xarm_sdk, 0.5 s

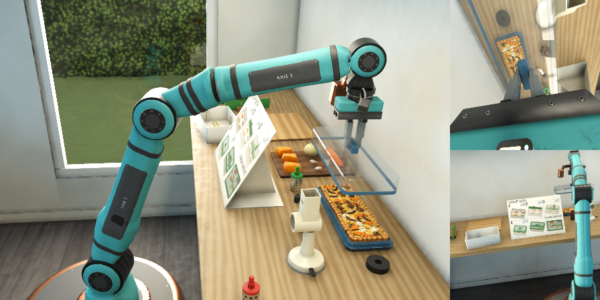R 737 263 299, 0 0 -100, -84 -54 1, 18. Base. Camera 941 -797 761, -44 79 -43, 87 49 1
arm.set_servo_cartesian([736.9, 263.3, 299.2, 179.7, -0.1, -57.5])
arm.set_gripper_position(136)
base.move(0.0, 0.0, 0.0)

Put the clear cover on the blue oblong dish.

arm.set_servo_cartesian([746.5, 357.2, 163.3, 180.3, -0.2, -56.0])
arm.set_gripper_position(90)
base.move(0.1, 0.0, 0.0)
